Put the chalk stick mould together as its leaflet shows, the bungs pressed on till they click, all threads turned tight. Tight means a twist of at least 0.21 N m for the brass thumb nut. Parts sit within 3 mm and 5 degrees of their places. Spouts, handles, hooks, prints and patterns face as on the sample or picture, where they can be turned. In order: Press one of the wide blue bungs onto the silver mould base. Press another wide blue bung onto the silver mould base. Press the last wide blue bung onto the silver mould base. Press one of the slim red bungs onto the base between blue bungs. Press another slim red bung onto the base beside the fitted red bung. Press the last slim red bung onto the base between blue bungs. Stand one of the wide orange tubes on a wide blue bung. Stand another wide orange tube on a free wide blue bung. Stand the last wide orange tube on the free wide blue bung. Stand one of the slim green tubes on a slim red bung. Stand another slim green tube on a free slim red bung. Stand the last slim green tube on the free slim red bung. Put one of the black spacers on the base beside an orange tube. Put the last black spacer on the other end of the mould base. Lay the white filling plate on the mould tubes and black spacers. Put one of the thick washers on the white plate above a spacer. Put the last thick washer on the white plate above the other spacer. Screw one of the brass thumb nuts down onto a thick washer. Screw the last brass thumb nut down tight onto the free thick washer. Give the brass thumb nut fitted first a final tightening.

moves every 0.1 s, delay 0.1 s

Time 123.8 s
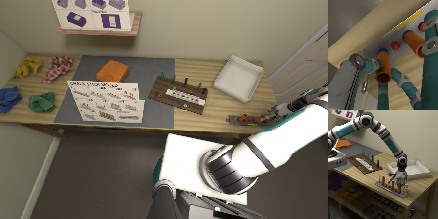C564 R674706335501600503502497600018t500485645i596469642m510514646r489515646l411471645e613572296 E512564

R499510499500495500500
R498510499
R498508499
R498504499
R498502499
hold
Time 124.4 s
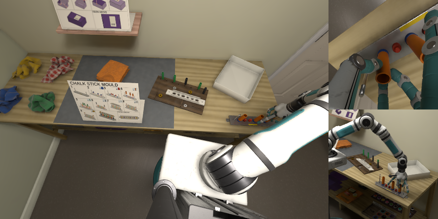C564 R675708336501600503498497600018t500484645i596469642m510514646r489515646l411471645e613573296 E512564

R499502499
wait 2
R498501499t500514492m490489492r510488491
R498500499t500501500m500499500r500499500
Rt500499500m500501500r500501500
R498500498m500501500
Rt500500499m500500499r500500499
Rt500499499m500501499r500500499
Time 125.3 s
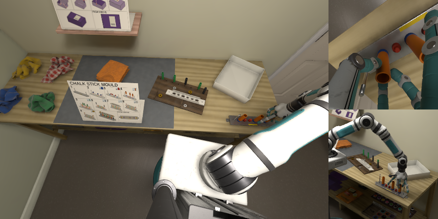C564 R674708335501600503498497600023t500482646i596469642m511516646r487517647l411471645e613573296 E512564

Rt500495499i501500499m503504499r498503499l498500499
R499495499t500492500i509497494m504505500r497505500l488496494
R499484499t500493501i510497493r497505500l484495491
R495473502t500499501i515495488m501500501r500501500l479493485
R483469509t500509497i509497492m495493497r505493497l488496491
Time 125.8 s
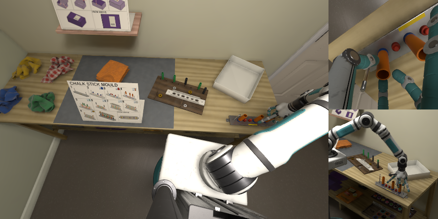C564 R673702335501600503498497600035t500475646i605466636m515521646r484521646l396466637e610569295 E512564

R469472517500501500500t500500501i508497493m500499501r501499501l491497492
R459480522t500500501m500499500r500500501
R455487524500501500500t500508497i502499498m496494497r504494497l501500500
R453491525500501501500t500500501i502499498m500500501r500500501l498499498
R452493526500501501500t500506497i500500499m496495498r504495497l498499499
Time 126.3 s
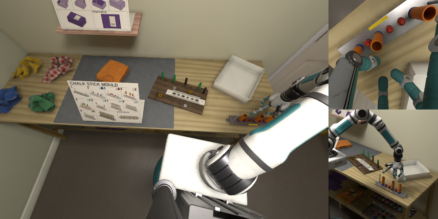C564 R656693345501600502500498600022t500482644i611464631m511515644r488516645l391465633e600560297 E512564

R452496526500501500500t500494502i503499497m502504502r498503502l496499496
R452497526500501500500
R452498525500501501500t500495503i503499497
R453498526500501501500i503499497
R453499526500501501500
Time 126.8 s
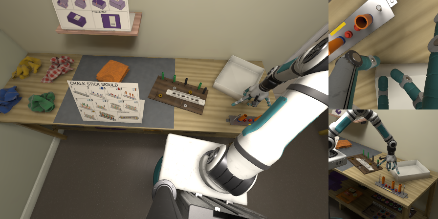C564 R628691361501600502502498600028t500477647i611464631m513518646r487518646l388464629e585554304 E512564

R453500526500501500500
R453501525500502500500
R453501525
R453501525500501501500
R453502526500501501500
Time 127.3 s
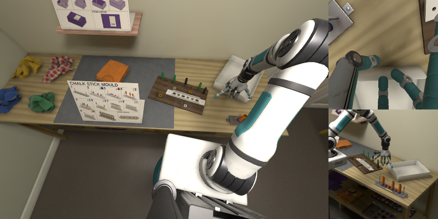C564 R605692374501600501504499600029t500477647i611464631m513518646r487518646l388464629e576554310 E512564

R453502526
R453502525500501501500
R453502525
R453503525501501501500
R454503526501501500500
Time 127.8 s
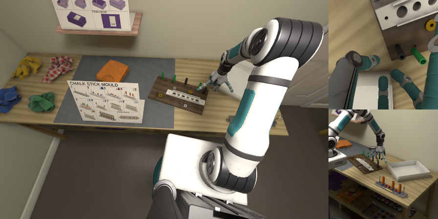C564 R577694389500600501507499600029t500477647i611464631m513518646r487518646l388464629e563558319 E512564

R454504525500501500500
R454504525500501501500
R454504525500502501500
R454504525
R454504525
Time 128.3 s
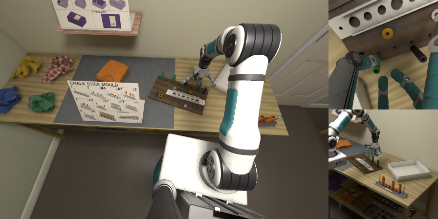C564 R555696402501600500509500600029t500477647i611464631m513518646r487518646l388464629e553564325 E512564

R454505525500501501500
R454505525
R455506525501501500500
R459506523501501500500
R464506519
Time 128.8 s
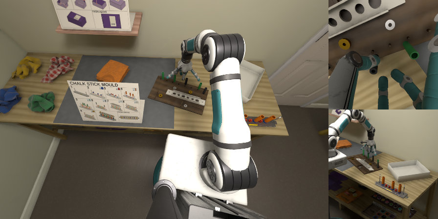C564 R530700416501600500511500599029t500477647i611464631m513518646r487518646l388464629e541576333 E512564

R472505515500501501500
R481504510
R488503506
R495501502
hold
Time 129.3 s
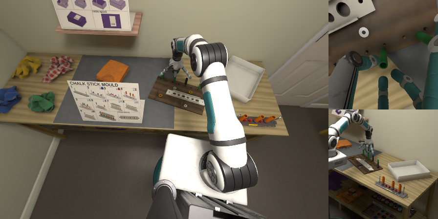C564 R518702423500600500512500599029t500477647i611464631m513518646r487518646l388464629e535587336 E512564

hold
hold
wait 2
R502499499
R503499499
hold
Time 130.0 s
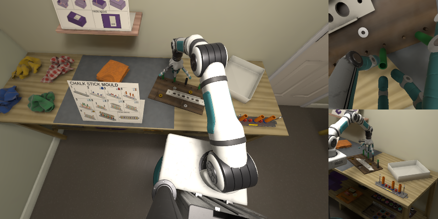C564 R519703423500600500512500599029t500477647i611464631m513518646r487518646l388464629e535587337 E512564

hold
hold
R500508499
R500517499
R501519499
R501514499t500503499i502500498m500499500r501499500
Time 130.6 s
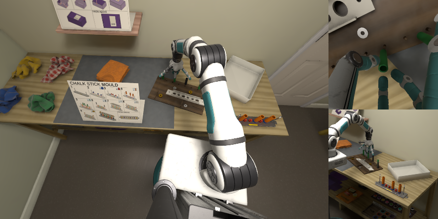C564 R519706423500600500512500599029t500477647i611464631m513518646r487518646l388464629e535589338 E512564

R501507499t500506499m498497500r503496500
hold
Rt500505500i502499498m498497500r503496500
R501499498t500504500m498497500r503496500
Rt500504500m498497500r503496500
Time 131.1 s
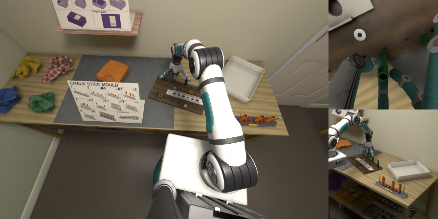C564 R519711423500600500512500599020t500483646i610464632m511516646r489515647l388464629e534592338 E512564

Rt500504500m498497500r503496500
R500497499t500499500m497496500r500500499
R500489499t500504498m498498499r502496498
R503479498t500514491i499500501m493491493r508489492l503501503
R513471491t500524484i496501503m489484487r513482487l505502505
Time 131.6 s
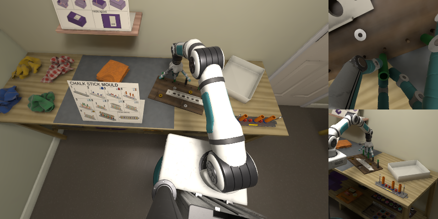C564 R519708423500600500512500599014t500485647i611464631m509513647r491512647l388464629e535589337 E512564

R524469482t500522486i493502506m490485489r512484488l506502505
R533470475i493502506l506502505
R538473472t500522485i494502505m489485488r511482487l506502505
R541475470t500523484i494502504m488484487r512481486l506502505
R542476470t500525481m487482485r513479483l506502504
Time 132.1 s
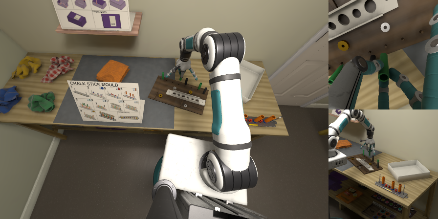C564 R534693412500600500512500599012t500487646i603466637m509512646r492512646l395466636e543569328 E512564

R542477469t500528478m486480483r515477481l506502504
R542479469i495502503l506502504
R543480469t500527479i494502504l507502504
R543481469i493502504
R543483469
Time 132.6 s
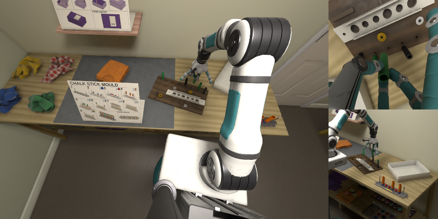C564 R556682396500600500512500599011t500488645i596469642m508512645r492512646l405469642e553554315 E512564

R543484468l503501501
R544485468i498501501l503501501
R544486468
R545487468i498501501m487479483l502501501
R545489468
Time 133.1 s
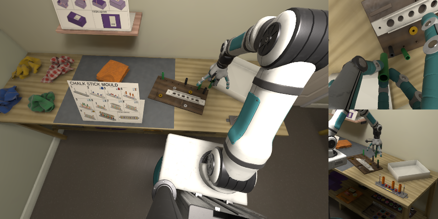C564 R579675380499600500512500599011t500488645i592470644m508512645r492512646l410471644e562545303 E512564

R545491467
R545492467i498501501
R545494468
R545497467
R545501467
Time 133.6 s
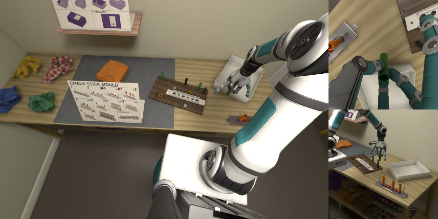C564 R601671365499600500512500599011t500488645i590471645m508512645r492512646l411471645e568541295 E512564

R545505467
R544510468
R542515469
R540522471
R536529473
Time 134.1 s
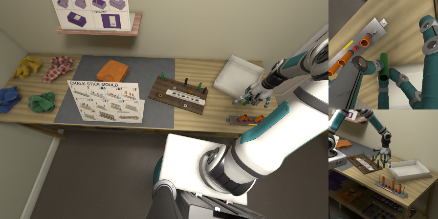C564 R624675348499600500512500599011t500488645i589471645m508512645r492512646l411471645e578542290 E512564

R529537478
R522542483
R514541489
R507535494
R503526497t500527480r514476481
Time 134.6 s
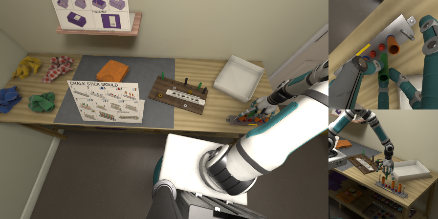C564 R638695338499600500512500599011t500488645i589471645m508512645r492512646l411471645e592552295 E512564

R500518498
R499509499
R499502499
hold
hold
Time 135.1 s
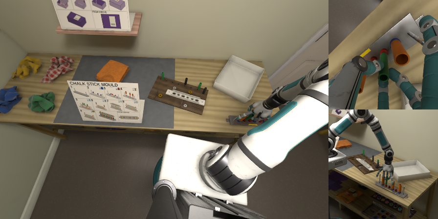C564 R639704337500600500512500599011t500488645i589471645m508512645r492511646l411471645e596557298 E512564

hold
hold
R499499500
R498499500
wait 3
R499501499500500499500
R499502499501500497500
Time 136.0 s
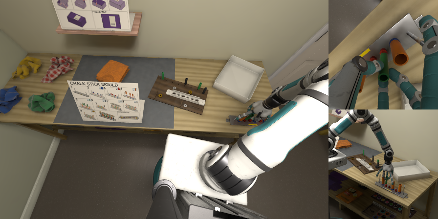C564 R639704337500600500512500599011t500488645i589471645m508512645r492511646l411471645e596557298 E512564

R499502499
R499502499
R500503499500498500500
R500504499500495500500
R500505499500493500500
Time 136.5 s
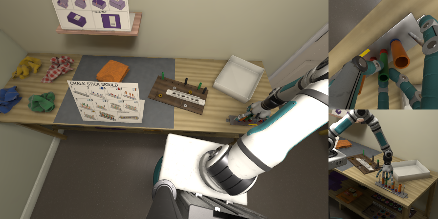C564 R639706337502600501508499600011t500488645i589471645m508512645r492511646l411471645e596558299 E512564

R499506499500492500500
R499508499500493500500
R499509499500495500500
R499509498
R499507498
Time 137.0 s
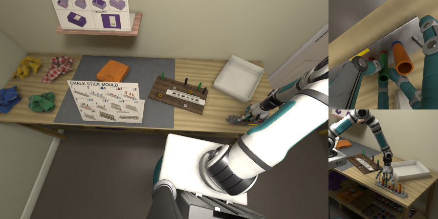C564 R639708337503600501498499600011t500488645i589471645m508512645r492511646l411471645e598559300 E512564

R499504499
R499502499
R499502499
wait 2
R499501498t500515491m493489493r507487492
R499500498t500499500m500499500r500499500
Rm500501500r500501500
hold
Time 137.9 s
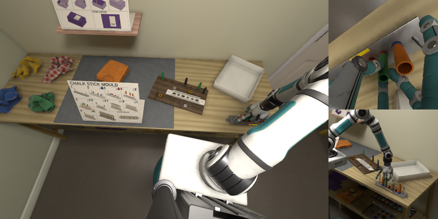C564 R639708337503600501498499600012t500487646i589471645m508512645r491512646l411471645e597559300 E512564

Rt500500499m500500499r500500499
Rm501500499r499500499
Rt500495500i502499499m503504500r497504500l498499499
R499495499t500492501i512496493m505506501r496505500l488496493
R500484499i515495491m505506501r496506500l484495491
R495474503i515495491m503503501r498503500l484495490
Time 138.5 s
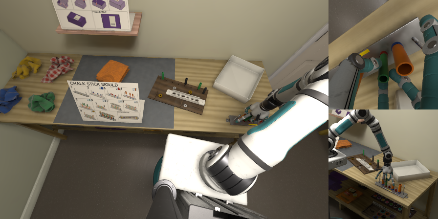C564 R639708337502600501498499600022t500481646i592470644m511516645r489516646l408470644e597559300 E512564

R482472511t500499500i512496491m500500501l488496491
R469476519500501500500i510497492
R459484525l494498494
R455490528500501501500i504499496l493498494
R453494529500501501500
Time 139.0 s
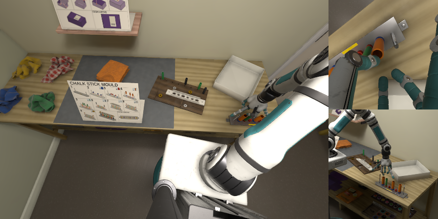C564 R627696345503600501499499600029t500477646i611464631m513519647r487519646l393465634e586551299 E512564

R454496529i501500499l496498496
R454497529500501500500i504499496l497499497
R454497529500502501500i504499496
R454498529
R454499528501501501500i503499497
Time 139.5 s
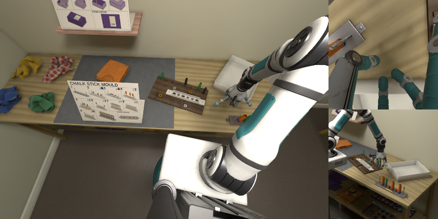C564 R603694360502600500502500600029t500477646i611464631m513518647r487519646l389464631e574550305 E512564

R454500528501501501500
R454500529
R454501529500501501500
R455501529500502501500
R455501528
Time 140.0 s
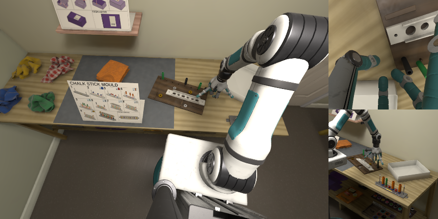C564 R575694378502600500504500600029t500477646i611464631m513518647r487519646l389464631e560554315 E512564

R455501528501501501500
R455502528501501501500
R455502529
R455502529500501500500
R455502528500502501500
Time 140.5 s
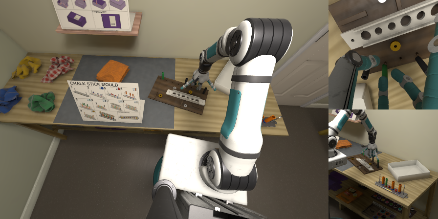C564 R551696394501600500506500600029t500477646i611464631m513518647r487519646l389464631e549561323 E512564

R455502528
R455503528501501501500
R455503529
R455503529501501500500
R455504528500502501500
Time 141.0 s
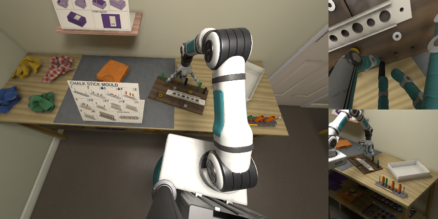C564 R526698410501600500509500600029t500477646i611464631m513518647r487519646l389464631e537574331 E512564

R455504528
R456505528501501501500
R459505526
R465505522
R472504517501501501500
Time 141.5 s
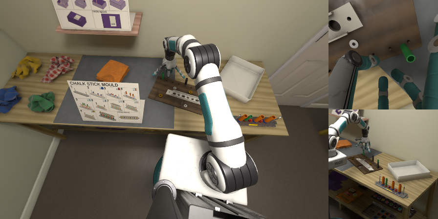C564 R505700423501600500511500599029t500477646i611464631m513518647r487519646l389464631e528589336 E512564

R480504512
R488503507
R495501502500500500500
hold
hold
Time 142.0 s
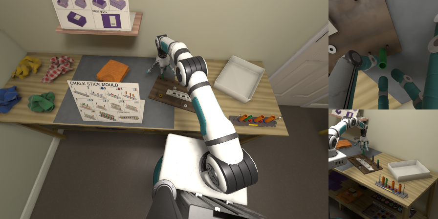C564 R495703429500600500512500599029t500477646i611464631m513518647r487519646l389464631e524603338 E512564

hold
hold
hold
R502498499
hold
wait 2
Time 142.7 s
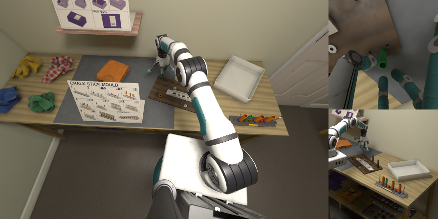C564 R495703430500600500512500599029t500477646i611464631m513518647r487519646l389464631e524603339 E512564

R501508498
R502517498
R502519498
R501514499t500501501i502499498m499498500l499499498
R501507499t500504501m497495500r502497501
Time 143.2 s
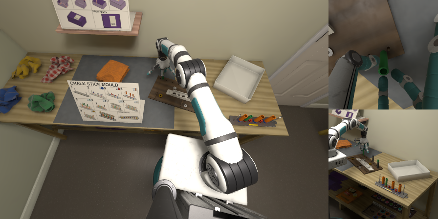C564 R496708430500600500512500599029t500477646i611464631m513518647r487519646l389464631e524607339 E512564

R501503498t500505500
Rt500506499m497495499r503496500l497499497
Rt500506500m496495500r503495500
R500498499t500505500m497496500r503495500
Rt500505500m498498500r503495500
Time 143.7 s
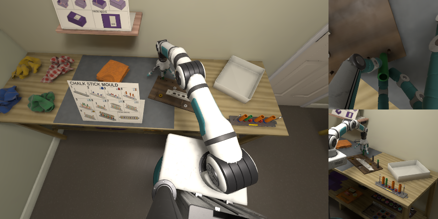C564 R496711430500600500512500599017t500484647i612464630m509513647r490514647l391464632e524609339 E512564

R501497498t500500499m500500499r504495499
R503489497t500506497m497495497r503496497
R508480495t500516491i498500501m491487492r508489492l499500499
R519475488t500524484i495501504m487482487r511484487l503501502
R530473480i493502506m487482487l506502505
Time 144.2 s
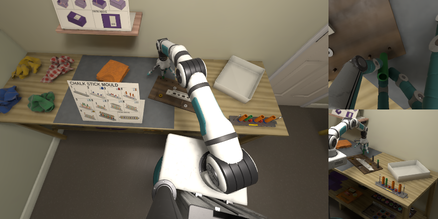C564 R498706428500600500512500599012t500486647i610464632m508512647r492512647l391464633e526599338 E512564

R539473475t500523485i494502505r511484488l506502505
R543475473i496502503l504501503
R545477472t500524483i497501502m487480485r513482486
R545477472t500527480m485478482r514480483
R546478471t500530478m484476480r515478481l501501501
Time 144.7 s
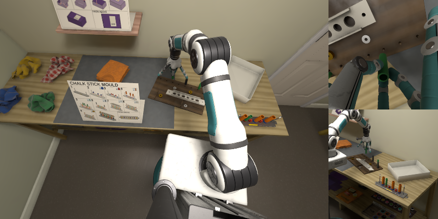C564 R516694417500600500512500599011t500487646i600468640m508512647r492512646l399467639e534577332 E512564

R546480471l502501501
R546481471i502499498
R546481471t500529478
R546482471t500525483i502500499m487479484r512481486l504501502
R546483471t500524483r512482486l505502503
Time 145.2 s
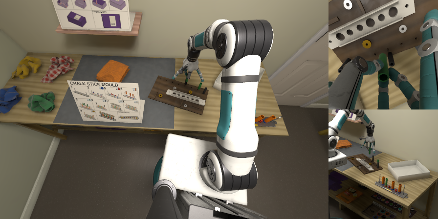C564 R541684402500600500512500599011t500487646i596469643m507511647r492511646l402468641e546559321 E512564

R547484471t500527480i504499497m486477482r513480484
R547485471t500529478m484476480r515478482l504501502
R547486471t500527480m486478482r513480484
R547487471t500524483m487479484r512482486l503501501
R548488470t500523484m488480485r511482487l503501501
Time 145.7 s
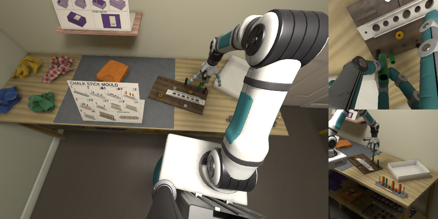C564 R568675386500600500512500599011t500487646i595469643m508511647r492511646l408470644e558547306 E512564

R548489470t500522486m489481487r510484488l503501501
R548490470t500524483m487479484r511482486
R548492470t500527480m486477482r513480484
R548494470t500530477m484476479r514478481
R548495470r514478482
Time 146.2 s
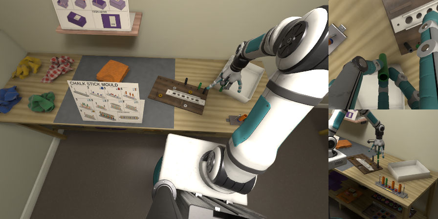C564 R593670370500600500512500599011t500487646i595469643m508511647r492511646l411471645e566542296 E512564

R548497470
R548500470t500525482i504499497m487479484r511481486l501500501
R548503470t501524483m488480485r511482487
R548506470
R547511471i505498497
